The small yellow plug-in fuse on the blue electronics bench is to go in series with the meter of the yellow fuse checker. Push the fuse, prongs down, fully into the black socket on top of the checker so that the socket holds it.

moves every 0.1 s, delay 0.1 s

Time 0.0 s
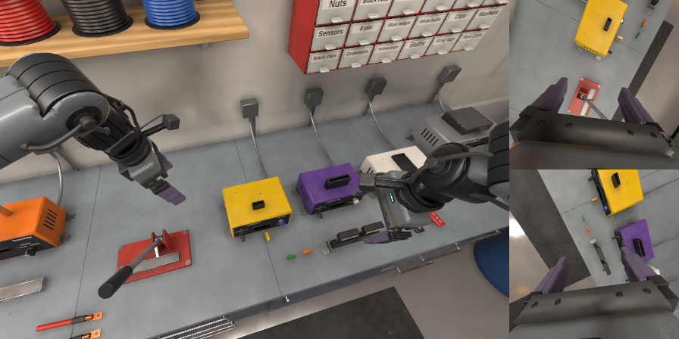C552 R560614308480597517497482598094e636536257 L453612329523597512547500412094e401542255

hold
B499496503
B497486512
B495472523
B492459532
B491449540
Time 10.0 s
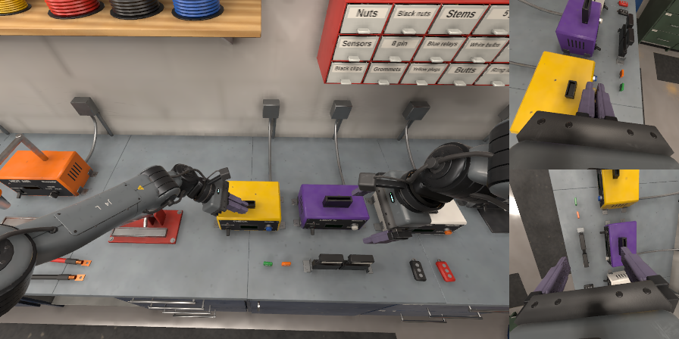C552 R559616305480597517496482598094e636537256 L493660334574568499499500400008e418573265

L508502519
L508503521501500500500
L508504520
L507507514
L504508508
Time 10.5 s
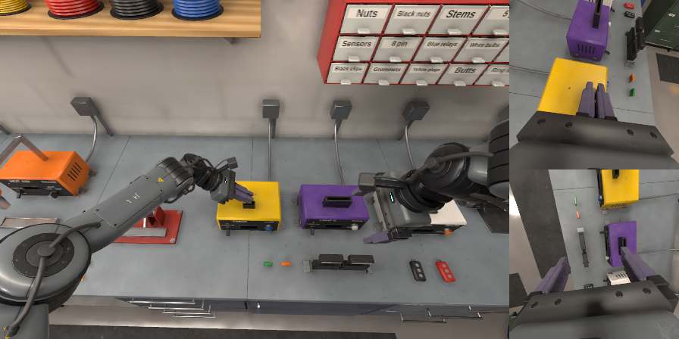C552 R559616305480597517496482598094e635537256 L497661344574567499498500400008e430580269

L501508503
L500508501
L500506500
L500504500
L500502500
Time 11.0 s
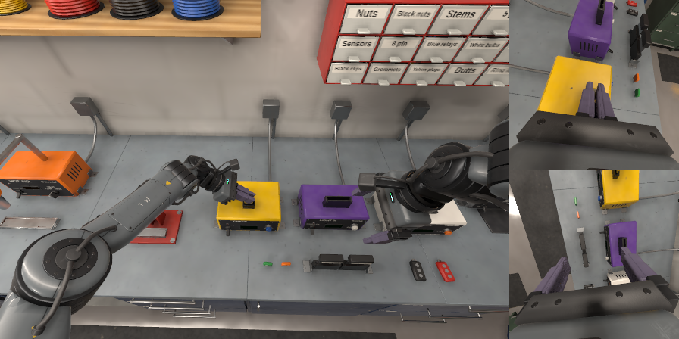C552 R559616305480597517496482598094e635537256 L498665345574567499499500400008e435585269

hold
hold
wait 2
L500502500
L500505500
L500506500
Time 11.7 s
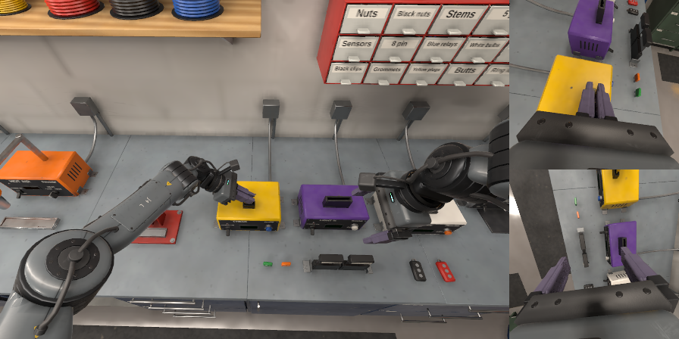C552 R559616305480596517496482598094e636537256 L498666345574568499499500400008e435585269

L500506500
L500505500
L500504500
L500503500
L500503500
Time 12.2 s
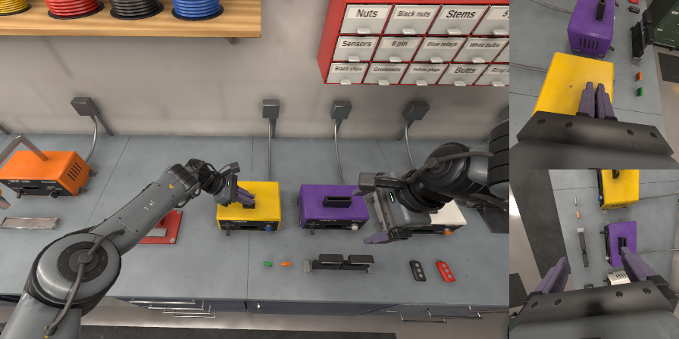C552 R559616305480597517496482598094e636537256 L498668345574567499499500400008e436588269

hold
hold
hold
L500502500
L500501500500500500520
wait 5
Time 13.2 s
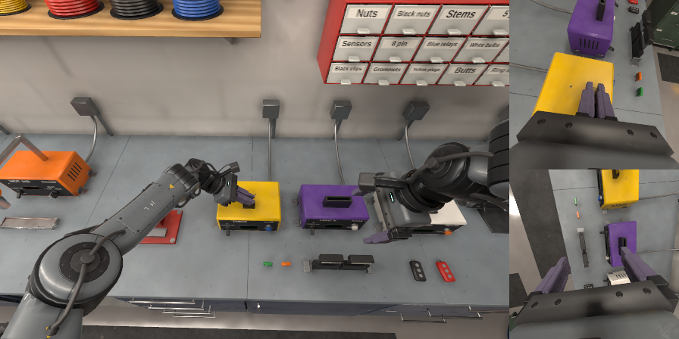C552 R559616305480597517496482598094e636537256 L498668345574567499499500400014e437588269

hold
hold
L500498500
L499493500
L498485500500500500510
L494475500
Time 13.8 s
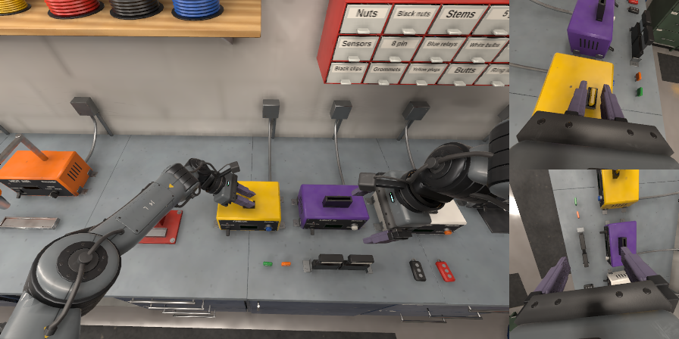C552 R559616305480597517496482598094e636537256 L498667345574567499499500400028e436587269

L489467500500500500520
L483464500
L480467500500500500515
L482474500
L487482500
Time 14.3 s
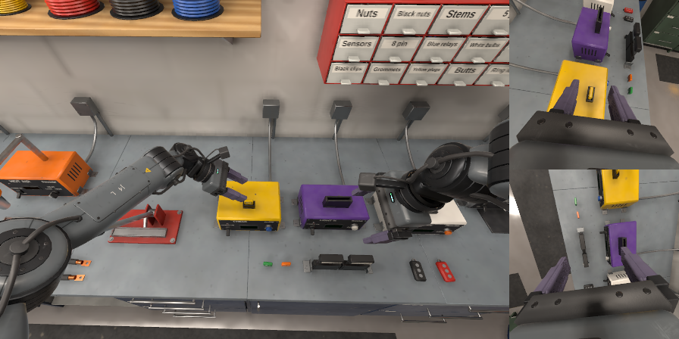C552 R559616305480596517496482598094e636537256 L491651345574567500499501400058e426573268

L492489500
L496494500
L498497500
L499499500500500500503
hold
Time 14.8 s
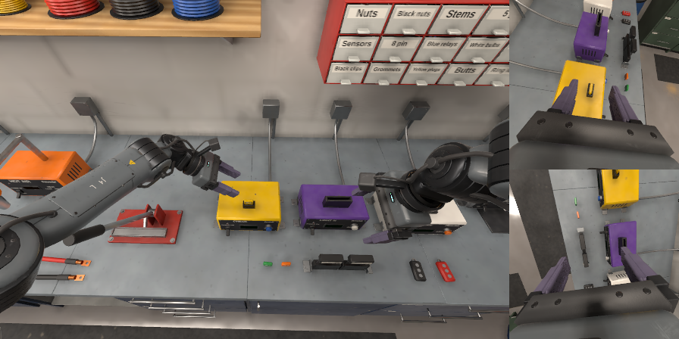C552 R559616305480596517496482598094e636537256 L486645345574567500499501400058e423569267

hold
hold
hold
hold
hold
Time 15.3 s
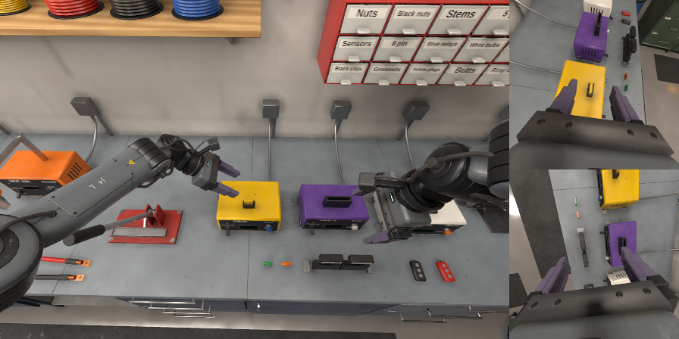C552 R559616305480597517496482598094e636537256 L486645345574567500499501400061e423569267

hold
hold
hold
hold
hold
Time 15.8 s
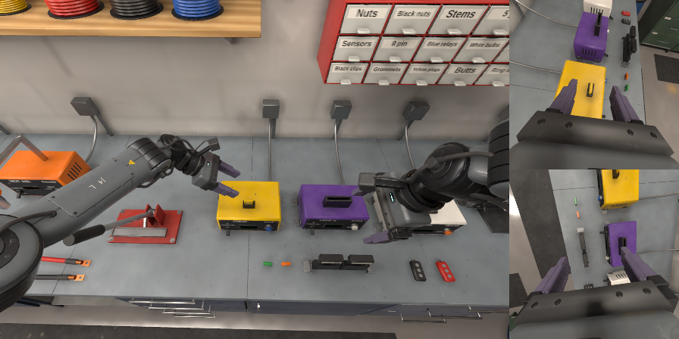C552 R559616305480597517496482598094e636537256 L486645345574567499499501400061e423569267

done
